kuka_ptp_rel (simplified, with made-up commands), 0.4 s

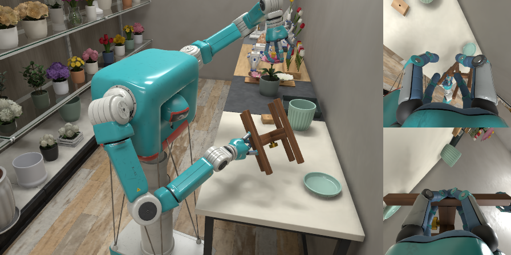R joints 24 15 -46 111 45 -30 -9, 394 99 128, 35 93 -12, 16 7 99, 25, tips 0 -7 121, 7 0 123, 0 31 122, -31 0 122. L joints 100 81 -54 109 -75 105 74, 423 315 415, 30 2 -95, 89 34 29, 46, tips 0 30 123, 30 0 123, 0 -30 123, -29 0 123. Torso joints 412. Base. Camera 602 -942 763, -36 80 -48, 91 41 1

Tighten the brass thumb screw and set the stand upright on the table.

R: PTP_REL {A1 -5.41, A2 0.67, A3 1.58, A4 2.05, A5 15.56, A6 1.09, A7 6.90}
R: GRIP(10.0)
R: SET_middle({middle_x 0.0, middle_y 0.0, middle_z 1.0})
L: GRIP(46.0)
